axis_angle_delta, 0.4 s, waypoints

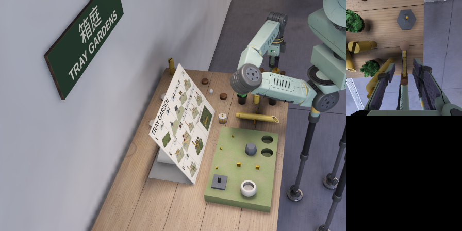R 280 -283 970, 0 1 -100, -64 -77 -1, 43. Base. Camera 1095 949 2091, -18 -70 -69, -94 33 -10

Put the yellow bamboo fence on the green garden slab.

position: 0.0 0.0 -5.3; rotation: -0.88 -0.48 -0.04 0.4; gripper: 0.0
base: 0.0 0.0 0.0
